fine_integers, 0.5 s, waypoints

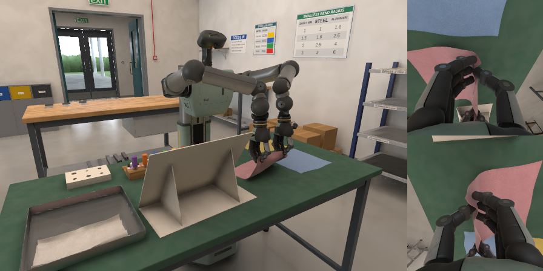R 617 -60 103, 10 1 -100, -99 -11 -10, 0, tips 0 -7 143, 23 3 144, 0 10 147, -23 4 144. L 605 100 100, 10 0 -99, 99 -1 10, 0, tips 0 6 142, 23 -6 145, 0 -12 146, -23 -6 145. Base. Camera 1381 -801 537, -82 48 -30, 51 86 0
61719,-5990,10331,-22837,20505,-1073,0,0,-673,14342,2303,350,14410,0,1024,14713,-2303,405,14422,60458,9996,9954,21738,21607,1110,13,0,602,14244,2303,-593,14474,0,-1180,14637,-2303,-633,14469,0,0,0

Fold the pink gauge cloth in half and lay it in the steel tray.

61232,-6097,11310,-22637,20496,-1216,47,0,-120,14105,2303,399,14456,0,264,14446,-2303,408,14414,60028,9936,11005,21684,21548,1220,42,0,262,14104,2303,-653,14474,0,-674,14429,-2303,-621,14473,0,1,0
